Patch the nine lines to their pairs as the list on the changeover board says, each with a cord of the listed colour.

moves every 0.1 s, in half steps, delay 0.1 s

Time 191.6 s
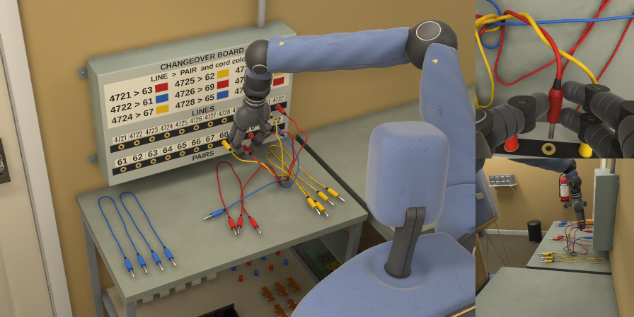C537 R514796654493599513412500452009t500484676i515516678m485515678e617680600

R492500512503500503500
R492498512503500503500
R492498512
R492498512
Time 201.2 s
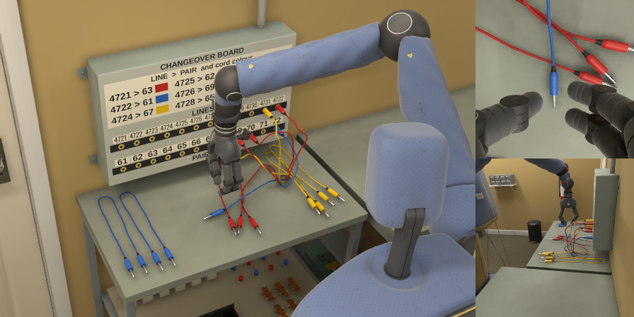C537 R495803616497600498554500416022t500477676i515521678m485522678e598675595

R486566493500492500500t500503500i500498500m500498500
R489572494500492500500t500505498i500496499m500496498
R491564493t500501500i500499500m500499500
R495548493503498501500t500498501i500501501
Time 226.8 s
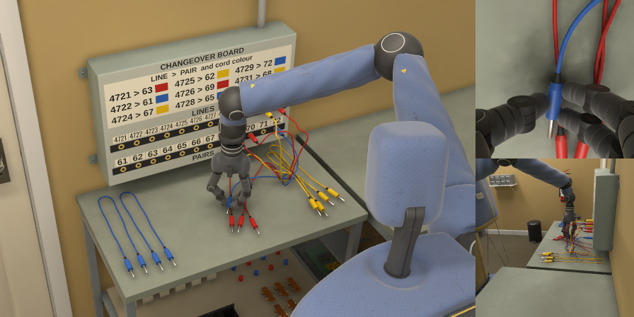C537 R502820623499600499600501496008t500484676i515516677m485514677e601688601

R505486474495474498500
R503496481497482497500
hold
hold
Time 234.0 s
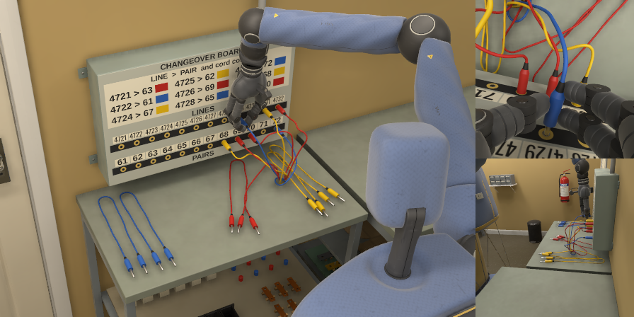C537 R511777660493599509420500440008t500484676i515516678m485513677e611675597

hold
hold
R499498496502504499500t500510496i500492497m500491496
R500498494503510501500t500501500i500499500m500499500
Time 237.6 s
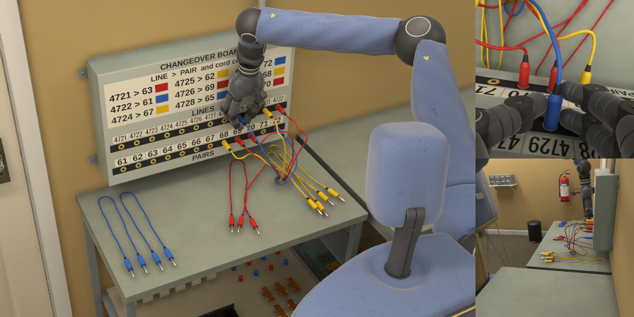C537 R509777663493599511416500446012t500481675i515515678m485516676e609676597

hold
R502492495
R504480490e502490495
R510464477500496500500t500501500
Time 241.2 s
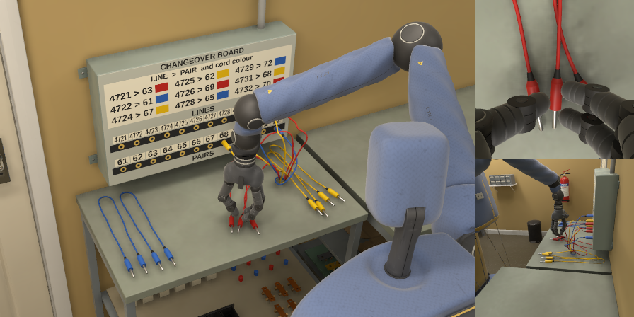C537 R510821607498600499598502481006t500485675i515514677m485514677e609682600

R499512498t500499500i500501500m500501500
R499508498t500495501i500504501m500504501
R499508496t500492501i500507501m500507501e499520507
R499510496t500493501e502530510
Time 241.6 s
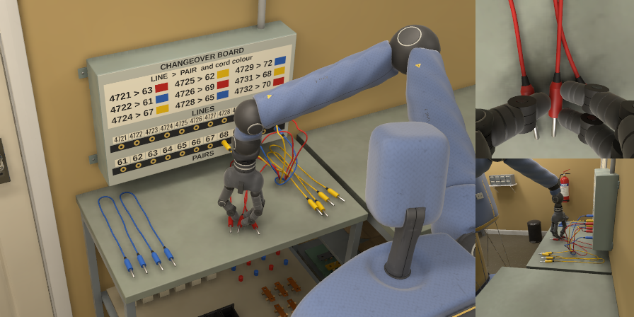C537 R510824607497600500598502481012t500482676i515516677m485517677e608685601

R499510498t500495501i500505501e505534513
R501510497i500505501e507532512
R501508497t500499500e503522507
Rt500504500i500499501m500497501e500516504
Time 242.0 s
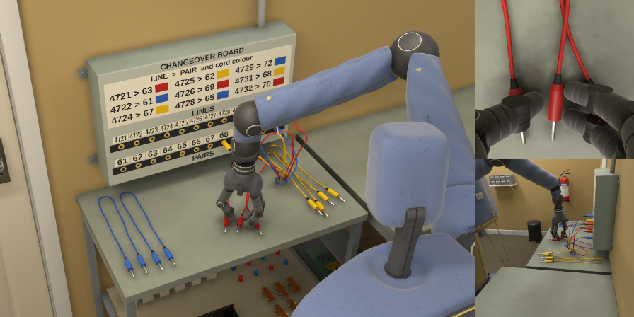C537 R510825607497600500598502481019t500478676i515518677m485520677e610689603

Ri500498501
R501506497i500497501
Rt500505500i500496500m500496500
Rm500496500
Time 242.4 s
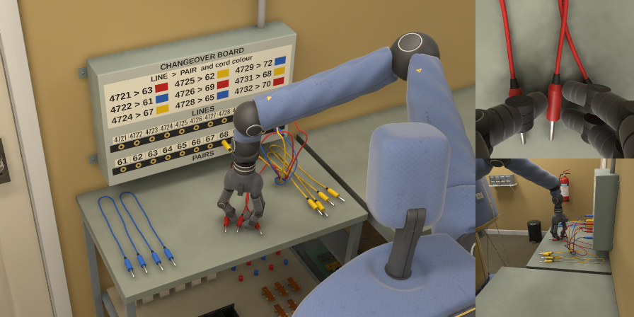C537 R510825607498600500598502481012t500482676i515516678m485517678e610689603

Rt500499500i500501500m500496500
Rt500502499i500499500m500499500
Rt500507497i500495498m500495498
Rt500513495i500491497m500492497
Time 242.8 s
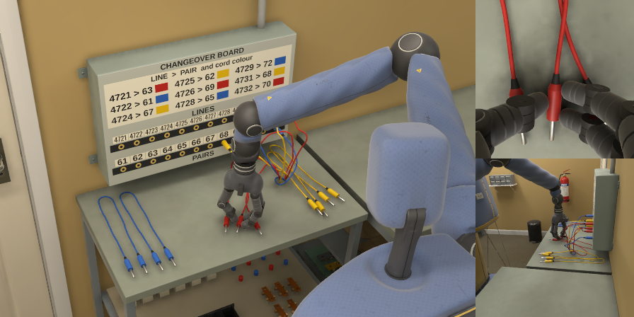C537 R510825607498600500598502481010t500483676i515516677m485515677e610689603

Rt500514494i500490496m500490496
Ri500490497m500491497
hold
hold
R499502498500498500500
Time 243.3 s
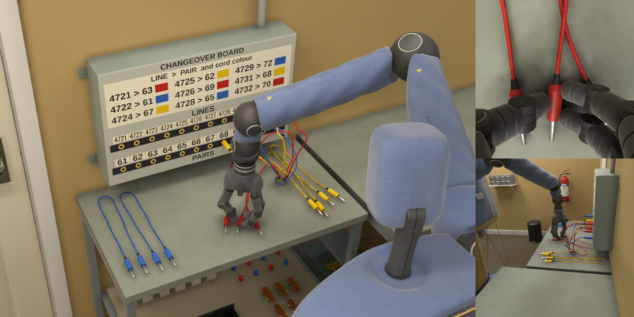C537 R510825607498600500598502481008t500485676i515515677m485515677e610689603

hold
R501500497
hold
hold
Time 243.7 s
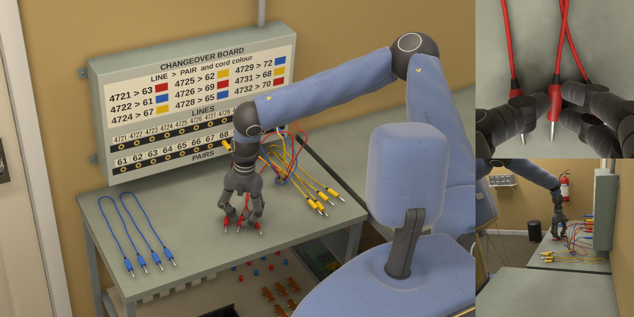C537 R510825607498600500598502482008t500485676i515515677m485515677e610689603

R499490496t500515494i500488496m500489496
R497480497499500498500t500517493i500487495m500488495
R487472499499496496500m500487495
R474472500500490496500i500486495
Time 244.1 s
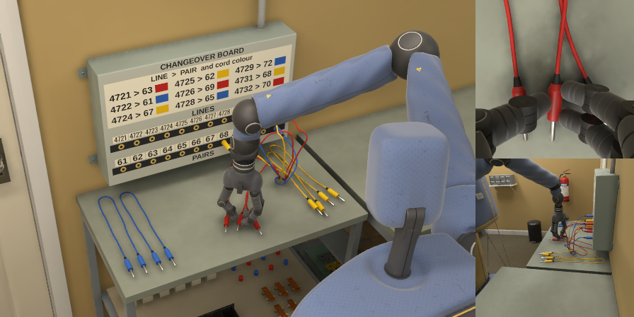C537 R509822607499600499599501483007t500485676i515515677m485515677e608687602

R461482500501486497500
R455492501500484500500
R466502501500488500500
R482508498500494500500t500513495i500489496m500490497
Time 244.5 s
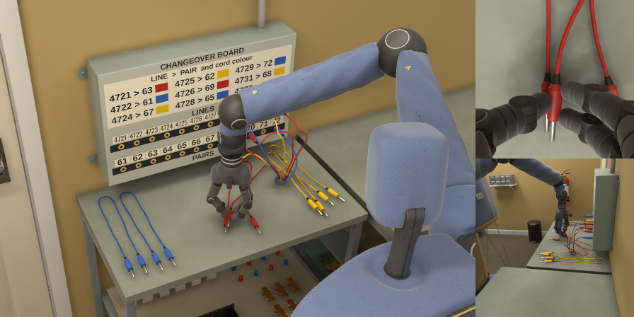C537 R501820608500600499600500493007t500485676i515515678m485515677e599686600

R493506499t500504499i500496499m500497499
Rt500499500i500501500m500501500
Rt500498500i500502500m500502500
Rt500498500i500503500m500503500
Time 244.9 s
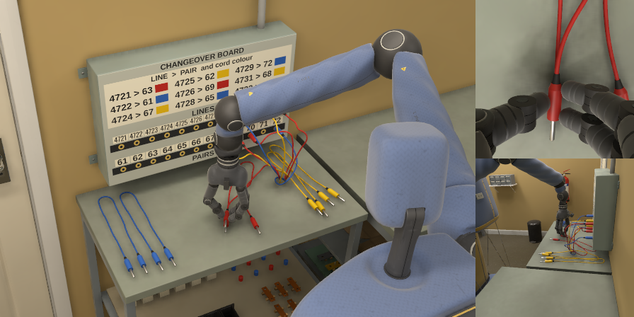C537 R500821608500600499600500494011t500483676i515516678m485516678e599687600

hold
hold
Rm500500499
R499498498500498500500
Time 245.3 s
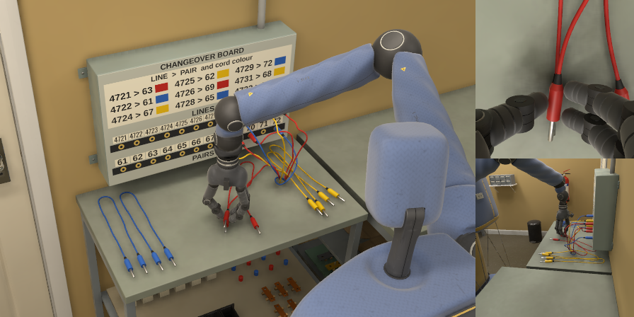C537 R500821608500600499600500494014t500482676i515519678m485518678e599687600

R498502501494494500500
R499506503487490501500t500499499
R499506503489492500500
Rt500499500m500499501
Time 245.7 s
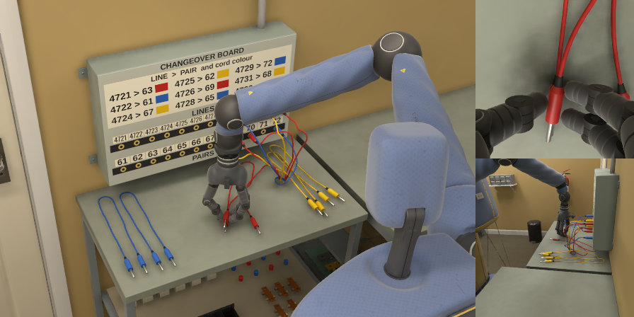C537 R500823609500600492600500499015t500481676i515519678m485518677e599689601

Rt500498501m500498501
hold
Rm500496501
Rm500496500
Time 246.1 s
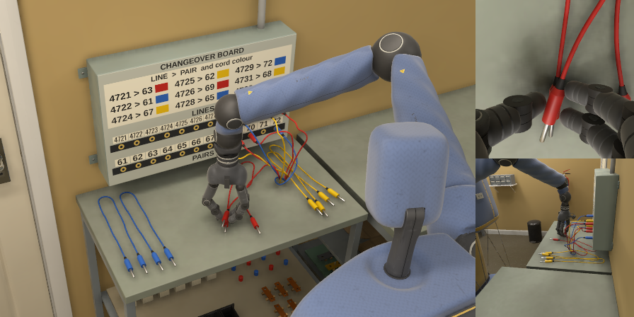C537 R499823608500600492600500500015t500479677i515519678m485516678e599689601

Rm500495500
Rm500495500
Rm500495500
Rt500501500i500499500m500499500
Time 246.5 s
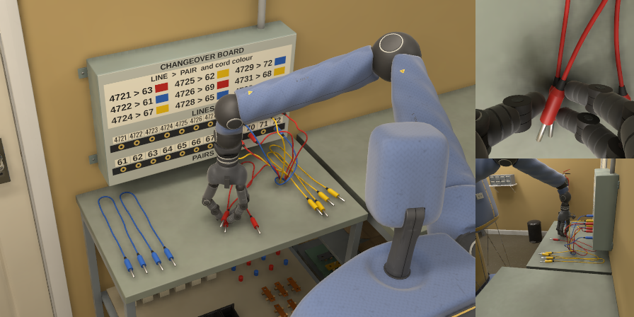C537 R499823608500600492600500499014t500479677i515519678m485511679e599689601

Rt500509497i500494498m500496497
Rt500516494i500489496m500491495
Rt500520491i500485494m500486493
Rt500518492
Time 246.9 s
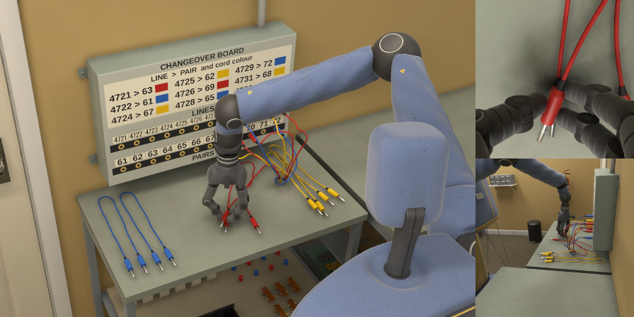C537 R499823608500600492600500499009t500482676i515517677m485511678e599689601

Rm500485494
R499494498
R499484498500502500500
R499468496500508500500
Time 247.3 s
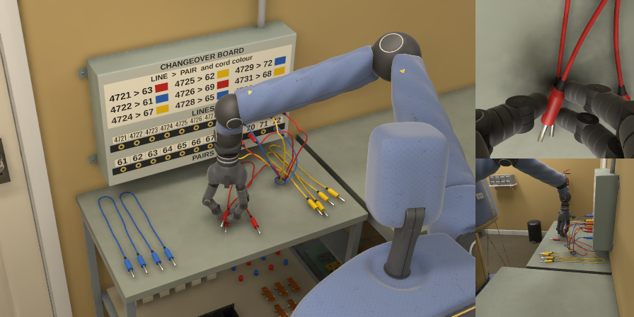C537 R499821609500600492600500499009t500482676i515516677m485511678e599689601

R492446497500520500500
R482430498502536499500e505476491
R472434500502550499500e495484493
R461446500500562500500e488500498
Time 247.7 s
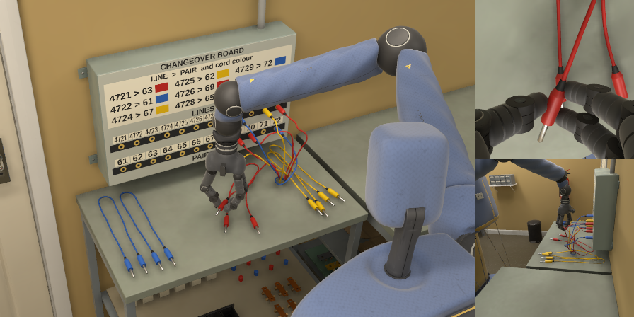C537 R496808609498600493596500473009t500482676i515516677m485511678e600684600

R456458503500568500500e483508500
R455464501500568500500
R454466499500566500500
R456468498500568500500
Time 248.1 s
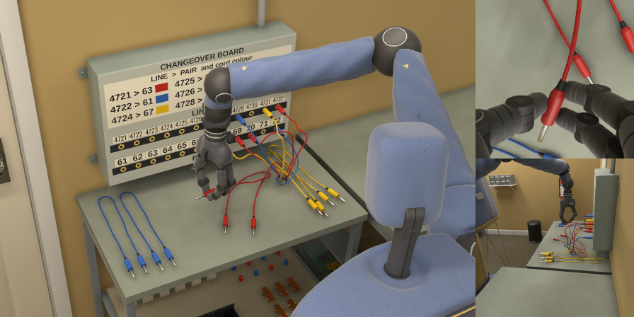C537 R486800610494600494570500429009t500482676i515516677m485511678e596685599

R457472500500568500500
R457476500502566499500e468506495
R457480500503568501500e462484485
R459484499503568501500e462488485
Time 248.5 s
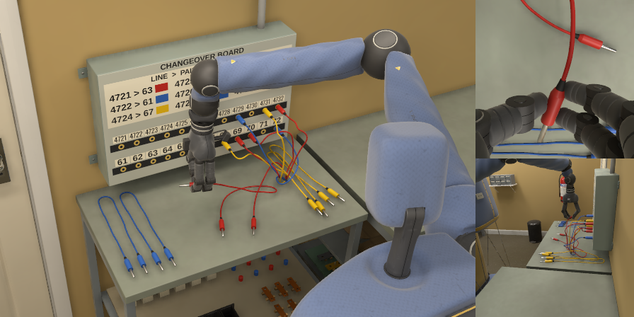C537 R477796610493600498525500403009t500482676i515516677m485511678e589685598

R459484499500568500500e460508492
R459490499500566500500e457502489
R460492501501566502500e455490484
R460490501501568502500e454502486
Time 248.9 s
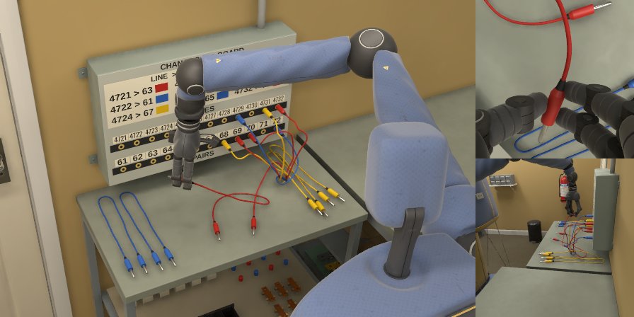C537 R468794611492600502474500404009t500482676i515516677m485511678e580683595

R457492506500568500500e448504482
R457498515502568499500e439502477
R452504530502564499500e434516479
R453512540500558500500e432524480
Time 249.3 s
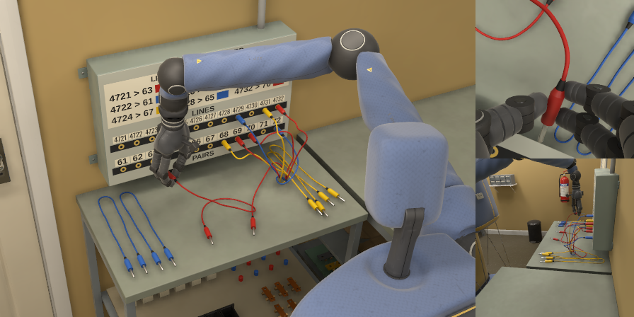C537 R458794616495600505429500429009t500482676i515516677m485511678e568684590

R464514538500542500500e442514478
R476510531503526501500e459512484
R489502515503514501500e478512494
hold
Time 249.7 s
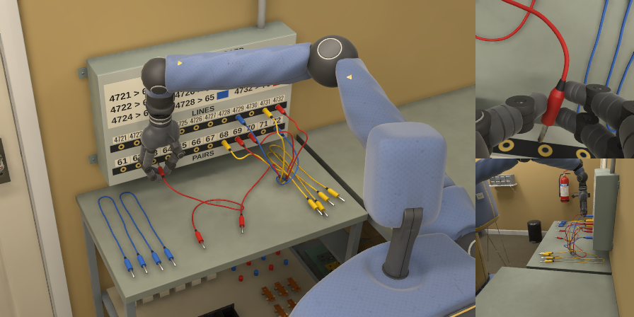C537 R452796623496600506415500448009t500482676i515516677m485511678e559686587

hold
hold
hold
R499502498503484501500
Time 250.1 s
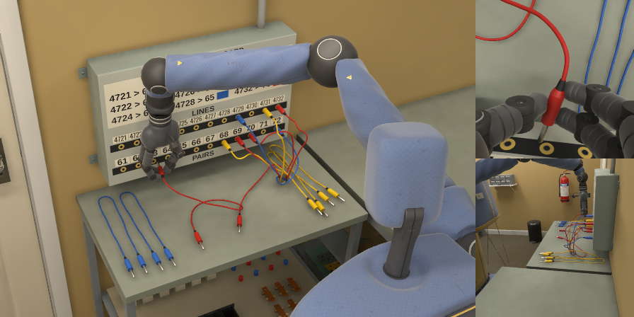C537 R452796623496600506415500448009t500482676i515516677m485511678e559686587

R497504499503470501500
R496502506501474502500
R492500512500486500500t500517493m500484493
R489498515500494500500
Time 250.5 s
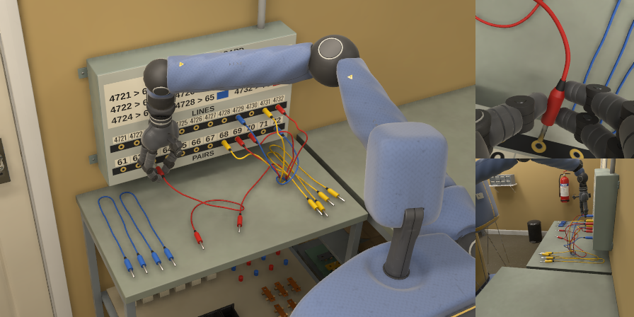C537 R451797625494600506425500434009t500482676i515516677m485511678e559686587

R489498515
R491496516
R491498514
hold
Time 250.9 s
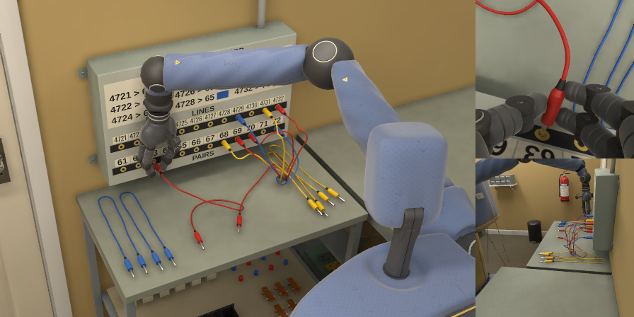C537 R449797629494600506425500433009t500482676i515516677m485510678e556687586

hold
hold
R500500496503510501500t500513495i500490497m500488495
R503500492505518502500t500504498i500497499m500496498
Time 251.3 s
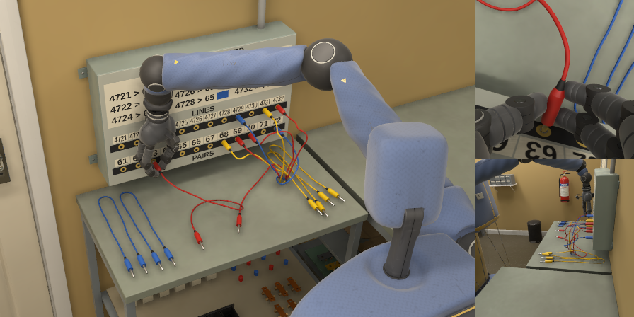C537 R449797629494600507423500436009t500482676i515516677m485511678e557688586

R506500489506520504500t500499500i500501500m500501500
R506500487503520503500t500498500i500503500m500501500
R504500490503512501500t500498500i500504500m500501500
Ri500501500
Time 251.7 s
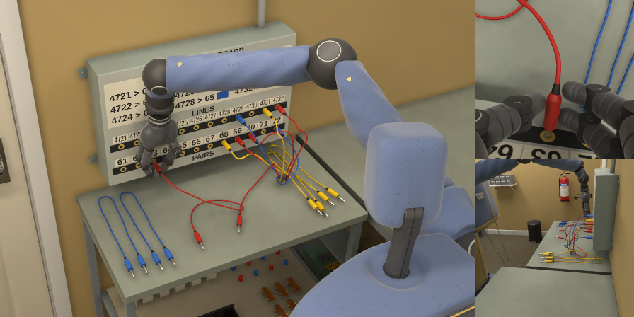C537 R450798627493599511416500446014t500479676i515518677m485514678e560688588

hold
Rt500503501i500498501
Rt500504501i500497501
Rt500504500i500497501
Rt500499500i500495500
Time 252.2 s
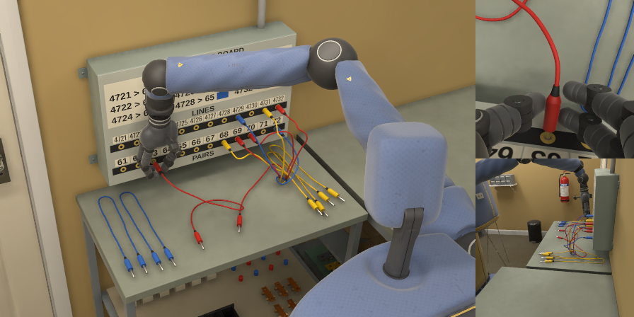C537 R450798627493599511416500446012t500481677i515516678m485514678e560688588

Ri500495500
Ri500494500
Ri500495500
Rt500502499i500499499
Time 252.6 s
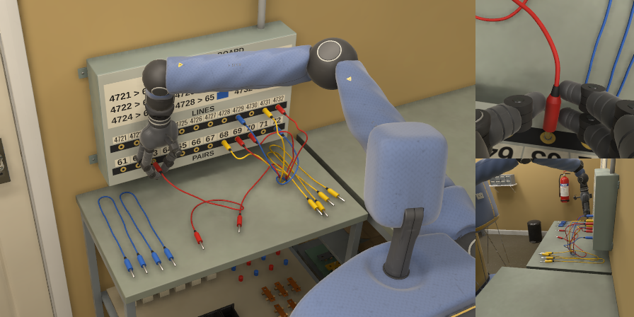C537 R450798627493599511416500446011t500479677i515511679m485514678e560688588

Rt500516494i500490495m500489496
Rt500525489i500483491m500482492
Rt500521491i500485493m500485493
Rt500522490i500482492m500481492
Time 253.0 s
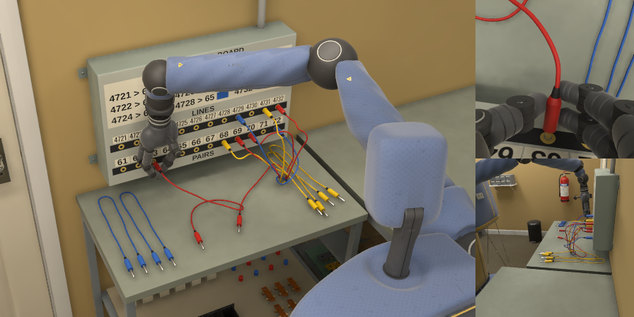C537 R450798627493599511416500446004t500484676i515509677m485512678e560688588

R499496498t500525487i500480490m500478490
R497494503
R493494509t500526486i500479489m500477489e484504493
R491494514500502500500t500529484i500476488m500474487e484504491
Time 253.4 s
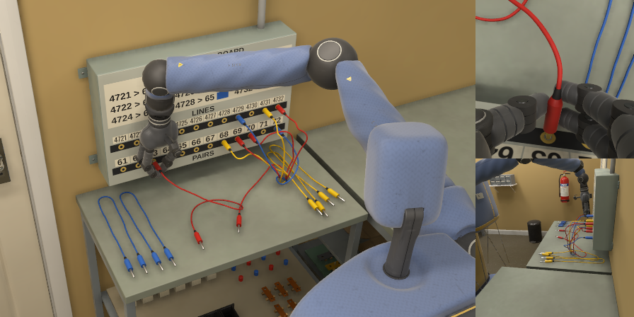C537 R450798627493599511416500446003t500485675i515508677m485512677e559688588

R488494520t500533481i500474486m500472486
R488492524t500535479i500472485m500470485
R484492526i500472484
R485490523
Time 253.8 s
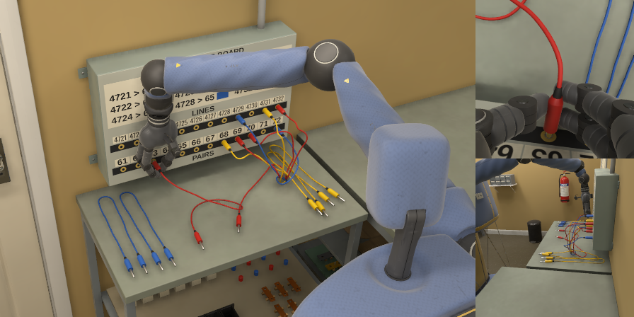C537 R449798629494599511416500446002t500485675i515508677m485512677e556689587

R491490514
hold
hold
R497486499t500523487i500482491m500480490
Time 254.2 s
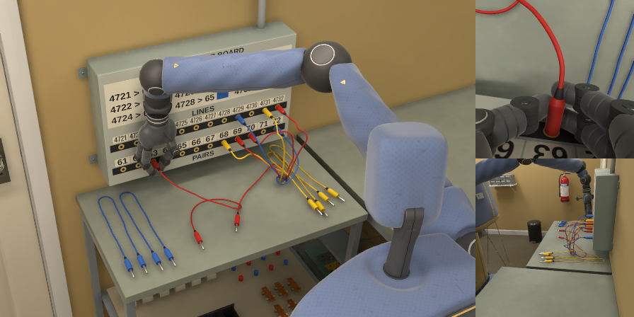C537 R448801631494599511416501446000t500490673i515503675m485508676e556690587

R500488494t500506497i500496498m500496498
R500488494501500502500t500496501i500504502m500504501
Rt500495501i500505501m500506501
R499480492t500495501i500506501m500506501
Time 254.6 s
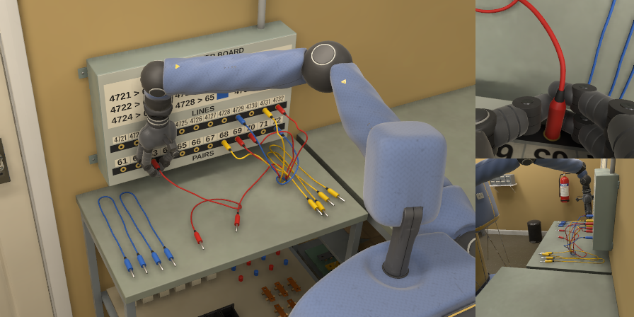C537 R448801631493599511416500446000t500488674i515504676m485509677e557689588

R501476491t500496500i500506500m500506500
R500484494t500498499
hold
hold
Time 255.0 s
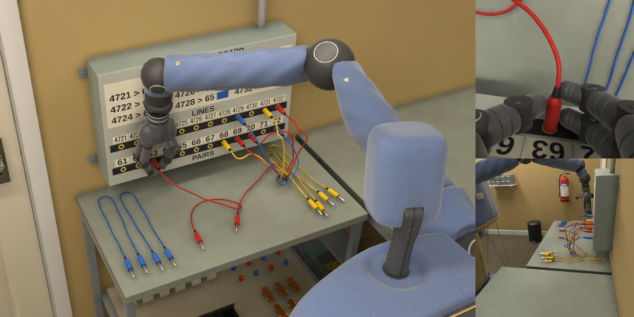C537 R448797630493599511416500446011t500481675i515513677m485516677e558688587

Rt500496502i500503501m500497501
hold
Rm500496501
Rm500495500
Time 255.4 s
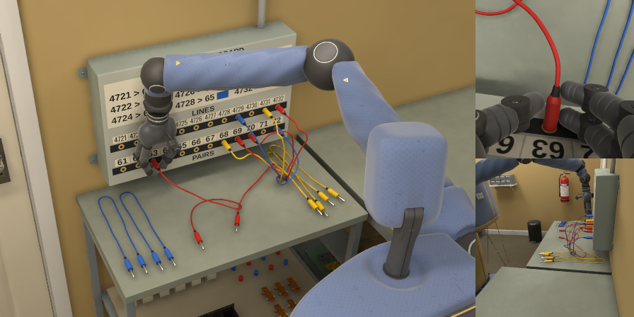C537 R448798630493599511416500446015t500477676i515515678m485514679e558688587

Rt500506498i500496499m500495498
Rt500521491i500484493m500484492
Rt500534483i500474488m500474486
R501496497t500534480i500474486m500470483
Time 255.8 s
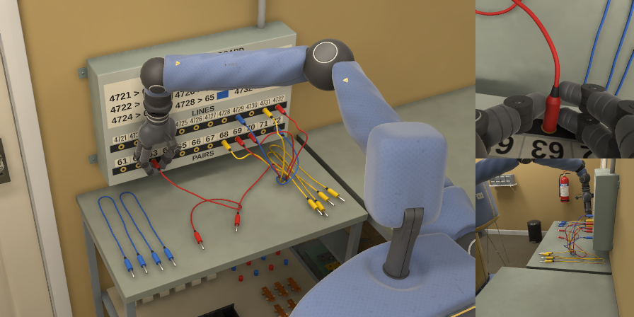C537 R448798630493599511416500446006t500482675i515510676m485512678e558688587

Rt500534480i500474487m500470484
hold
Rt500533481
R498494501
R497494503
R494494507
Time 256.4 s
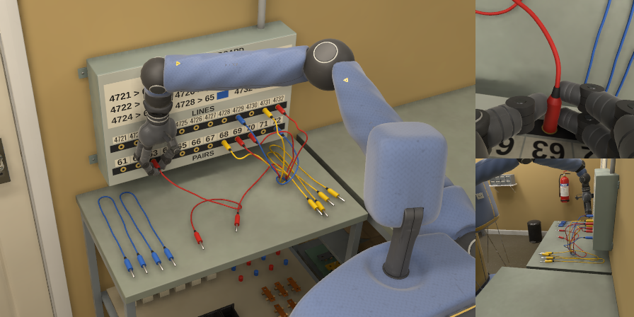C537 R448798630493599511416500446005t500483674i515510676m485512677e557688587

R493494509
hold
hold
R497494503t500530483i500477488m500473486
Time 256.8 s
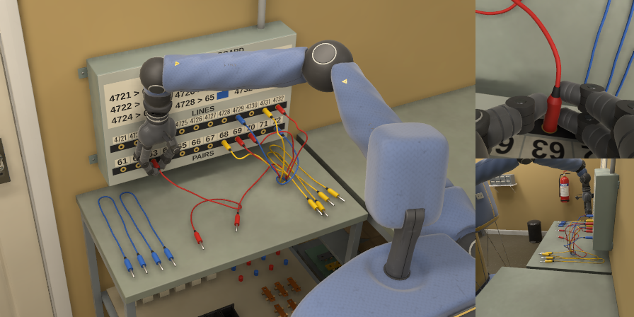C537 R448798630493599511416500446005t500483674i515510676m485512677e557689587

R500494500t500517493i500490495m500487494
Rt500501500i500505500m500503499
Rt500494503i500511502m500509501
R497494499i500511502m500509501
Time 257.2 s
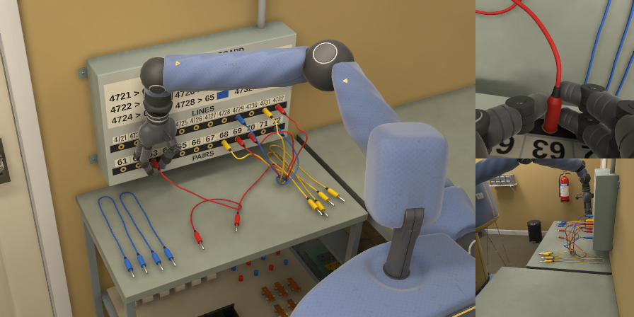C537 R448798631493599511416500446009t500482675i515513677m485515677e557688587

Rt500494502i500509502m500508501
Rt500498500i500503500m500503500
R502494495i500499500m500500499
R504482490m500499500
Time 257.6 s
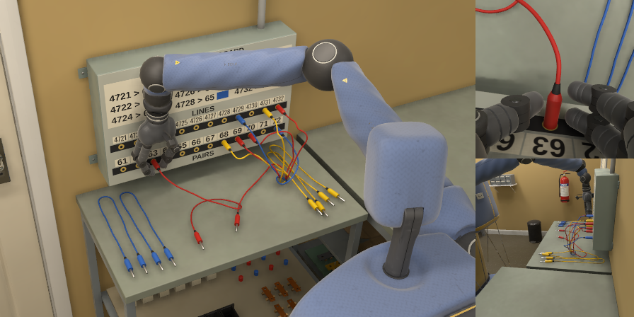C537 R448797631493599511416500446023t500477677i515522678m485522678e557688587

R509466479500496500500i500499500m500499500
R522456453499482498500
R536454428497468497500t500499500i500501500m500501500e539454500
R541464413493450494500e540452497
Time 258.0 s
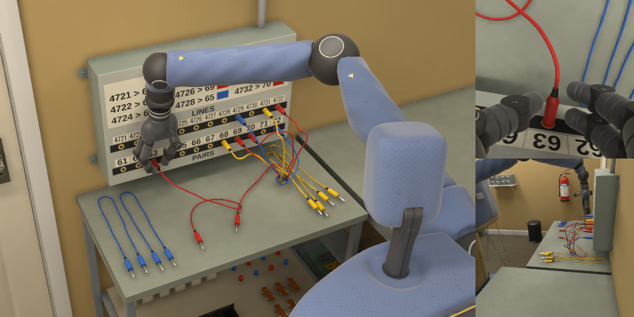C537 R452790624492599510421500438022t500477677i515521678m485521678e565680587

R540480411493436492500i500501500e533462496
R528494424495428493500i500501500e519472494
R516500442496426495500e507478491
R505502453497426497500
